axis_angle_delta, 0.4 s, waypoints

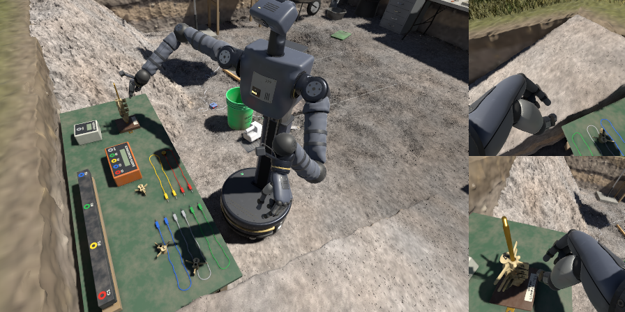R 336 -771 955, 36 -27 -90, -54 -84 3, 8, tips 16 30 124, 15 64 126, 7 43 74, -10 40 66, -22 39 60. L 607 330 1128, 44 -26 -86, -46 -89 3, 8, tips 15 -30 124, 16 -63 125, 6 -44 74, -10 -40 66, -21 -39 60. Base. Camera 1019 503 1831, -56 -40 -72, -61 79 4

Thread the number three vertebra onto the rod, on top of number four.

right position: -3.6 4.6 2.3; rotation: 0.86 0.50 0.13 0.2; gripper: 0.8; thumb: 0.0 0.0 0.0; index: 0.1 0.0 0.0; middle: 0.0 0.0 0.0; ring: 0.0 0.0 0.0; little: 0.0 0.0 0.0
left position: 0.0 0.0 0.0; gripper: 0.8; thumb: 0.0 0.0 0.0; index: 0.0 0.1 0.0; middle: 0.0 0.0 0.0; ring: 0.0 0.0 0.0; little: 0.0 0.0 0.0
base: 0.0 0.0 0.0
